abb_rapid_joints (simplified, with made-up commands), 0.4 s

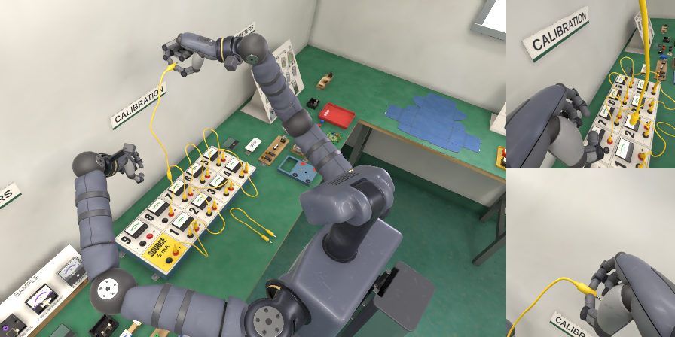R joints 102 14 -36 75 53 -76 29, 634 -18 678, 49 44 -75, 72 28 63, 0, tips 18 36 106, 19 56 107, 6 45 62, -10 43 56, -22 42 51. L joints 93 34 -74 64 113 -70 4, 648 112 358, -28 -41 -87, -82 57 0, 12, tips 17 -28 107, 17 -66 108, 6 -44 74, -10 -40 66, -22 -39 59. Torso joints 715. Base. Camera -19 473 1178, 40 -55 -73, -75 -66 9
T_ROB_R: MoveAbsJ [101.5,13.5,-36.0,75.2,53.4,-75.6,28.5], v10, fine, tool0;
T_ROB_R: g_MoveTo 0.0;
T_ROB_R: Set_thumb [18.0,36.2,105.6];
T_ROB_R: Set_index [18.9,55.9,107.0];
T_ROB_R: Set_middle [6.5,44.7,62.4];
T_ROB_R: Set_ring [-10.3,42.9,56.0];
T_ROB_R: Set_little [-22.0,41.6,50.6];
T_ROB_L: MoveAbsJ [92.6,33.6,-74.1,63.7,112.9,-69.7,4.2], v10, fine, tool0;
T_ROB_L: g_MoveTo 12.2;
T_ROB_L: Set_thumb [17.4,-27.8,106.6];
T_ROB_L: Set_index [17.4,-66.5,108.0];
T_ROB_L: Set_middle [5.9,-43.5,74.2];
T_ROB_L: Set_ring [-9.8,-40.0,65.9];
T_ROB_L: Set_little [-21.8,-39.2,59.2];
Set_torso [714.5];
Set_base [0.0,0.0,0.0];

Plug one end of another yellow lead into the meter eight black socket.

T_ROB_R: Set_thumb [21.0,52.2,98.6];
T_ROB_R: Set_index [23.7,36.5,89.5];
T_ROB_R: Set_middle [6.5,44.7,62.3];
T_ROB_R: Set_ring [-10.5,43.2,55.9];
T_ROB_R: Set_little [-21.4,41.2,51.4];
T_ROB_L: MoveAbsJ [90.1,35.7,-74.8,75.3,109.2,-62.8,11.6], v150, fine, tool0;
T_ROB_L: g_MoveTo 12.4;
T_ROB_L: Set_thumb [17.3,-28.0,106.6];
T_ROB_L: Set_index [17.2,-66.9,107.9];
T_ROB_L: Set_middle [6.1,-44.0,74.6];
T_ROB_L: Set_ring [-9.9,-40.0,66.0];
T_ROB_L: Set_little [-21.6,-39.3,59.3];
